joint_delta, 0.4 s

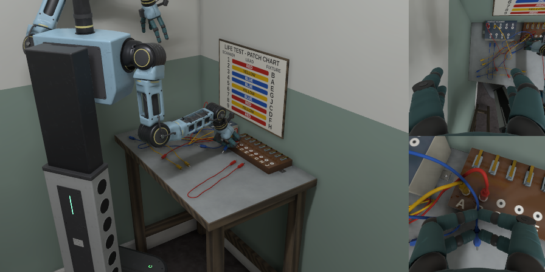R joints -11 0 27 105 11 -66 78, 422 -417 33, 48 -13 -87, -26 -96 0, 0, tips 19 -5 110, 19 8 110, -19 10 109, -19 -10 108. L joints 155 -7 -126 80 -32 72 -64, 446 -61 500, 29 2 -96, -52 -84 -17, 112, tips 19 66 131, 19 -66 131, -19 -66 131, -19 66 131. Torso joints 793. Base. Camera -1132 -926 853, 84 34 -43, 37 -93 -2

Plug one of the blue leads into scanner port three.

R500501502528500471504500t500505496i500493495m500497498r500503498 B500500500
